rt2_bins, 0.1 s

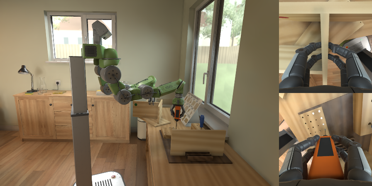R 620 -164 921, -4 -4 -100, 81 -58 -1, 29, tips 20 -22 144, 18 23 145, -18 26 146, -18 -25 146. L 592 267 907, 3 1 -100, -58 -82 -3, 7, tips 18 10 144, 18 -13 146, -18 -12 145, -18 11 144. Base. Camera -108 -1220 1362, 34 92 -20, 94 -35 1

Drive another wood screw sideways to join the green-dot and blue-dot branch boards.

0 128 128 133 128 128 128 226 128 128 128 128 128 128 129 128 129 128 128 128 128 128 128 128 128 128 255 128 128 128 128 128 128 128 128 128 128 128 128 128 128 128
